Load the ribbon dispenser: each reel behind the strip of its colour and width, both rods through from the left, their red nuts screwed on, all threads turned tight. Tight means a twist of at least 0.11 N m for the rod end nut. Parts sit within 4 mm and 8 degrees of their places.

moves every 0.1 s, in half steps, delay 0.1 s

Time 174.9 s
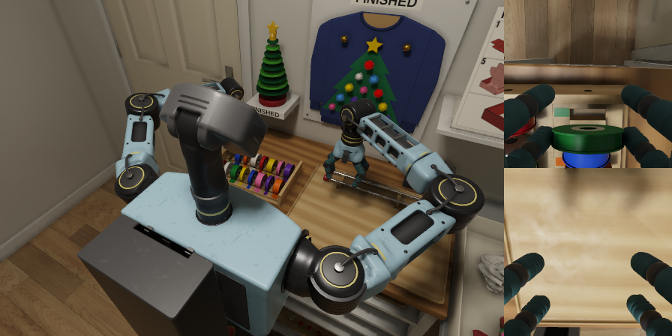C541 R564661416500600500587500451062t519461631i519539631m481539631r481461631e590614344 L468674489482598510549500587048t519532631i519468631m481466631r481535631e415613439

hold
Lm500518496
R504502502501506502500t500512500i500488500m500488500r500512500 L501506497r500481496
R512510512503520501500 L501520497m500519496
R522520522508540502500t500512500i500488500m500488500r500512500 L501532497r500480496
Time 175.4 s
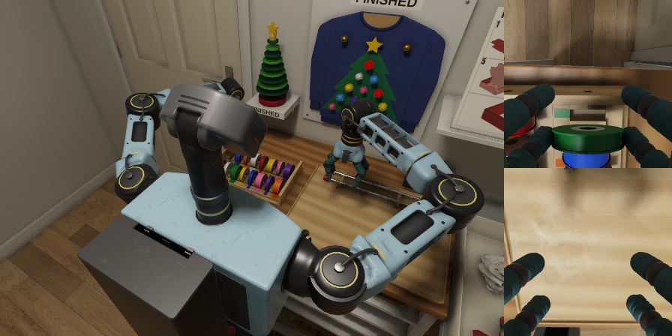C541 R564661416500600500586500449051t519466631i519534631m481534631r481466631e590615344 L468675489481598510549500587048t519532631i519468631m481466631r481534631e416614439

R534530533511560503500t500512500i500488500m500488500r500512500 L501538497m500519496
R542538543514574503500t500511500i500488500m500488500r500512500 L500536496m500520496r500479496
R547542549516584504500t500502500i500496499m500495499r500504499 L500528496r500479495
R551544554516590504500t500507498i500488496m500488496r500512496e493514516 L500520496r500478495
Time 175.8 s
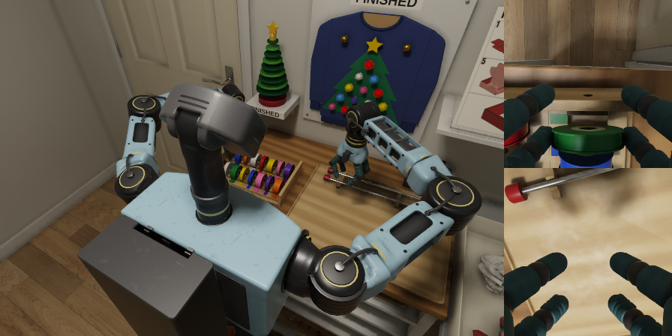C541 R569665422499600505568505427026t519479631i519522631m481522631r481478631e590617345 L468680488481598510549500587048t519532631i519468631m481466631r481534631e416615439

R551546554518594503500t500502499i500497499m500497499r500503499 L499512498m500521495
R552546555518594503500t500507498i500490497m500490497r500510497 L496508500500498500500r500478495
R552548555518594503500t500500501i500501502m500502502r500498502 L492504502r500477495
R549546555518592503500t500502500i500496500m500496500r500503500 L494504501502500503500m500522495
